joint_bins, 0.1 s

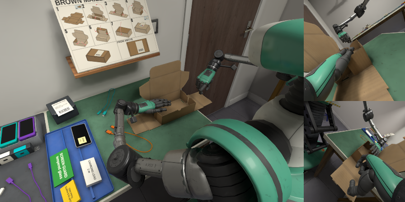R joints 79 56 -77 81 123 -80 -86, 489 -225 907, -1 9 -100, -26 96 9, 26, tips 16 19 107, 17 75 107, 6 44 74, -10 40 66, -22 39 59. L joints 57 34 -55 65 122 -75 -82, 513 81 850, -14 -46 -88, 4 88 -47, 29, tips 55 -104 74, 26 -143 97, 5 -154 102, -17 -144 97, -39 -122 86. Torso joints 250. Base. Camera -32 432 1502, 66 -39 -64, -52 -86 -2

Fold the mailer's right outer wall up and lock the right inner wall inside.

125 128 128 126 128 129 124 68 128 128 128 128 128 128 128 128 128 128 128 128 128 128 128 128 128 128 128 128 128 128 82 128 128 128 128 128 128 128 128 128 128 128 128 128 128 128 128 128 128 128
